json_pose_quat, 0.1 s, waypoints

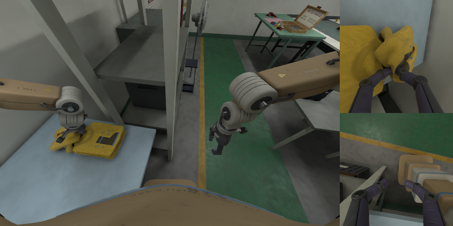R 294 -190 131, 0 0 -100, -100 -1 0, 36, tips 0 -26 146, 0 26 147. L 383 492 101, 20 58 -79, 12 78 61, 0, tips 0 2 145, 0 -14 144. Base. Head 0 52. Camera 94 1 619, 61 0 -79, 0 -100 0
{"right": {"position": [0.294, -0.190, 0.131], "rotation": [0.001, -0.709, 0.705, -0.002], "gripper": 0.036, "thumb": [0.000, -0.026, 0.146], "index": [0.000, 0.026, 0.147]}, "left": {"position": [0.383, 0.492, 0.101], "rotation": [0.076, 0.091, 0.941, 0.317], "gripper": 0.000, "thumb": [0.000, 0.002, 0.145], "index": [0.000, -0.014, 0.144]}, "base": [0.000, 0.000, 0.000], "head": [0.001, 0.908]}

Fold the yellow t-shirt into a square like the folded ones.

{"right": {"rotation": [0.004, -0.709, 0.705, 0.002], "thumb": [0.000, -0.027, 0.146]}, "left": {"position": [0.380, 0.478, 0.094], "rotation": [0.073, 0.093, 0.934, 0.336], "thumb": [0.000, -0.021, 0.130], "index": [0.000, 0.018, 0.127]}, "base": [0.001, 0.000, -0.001]}
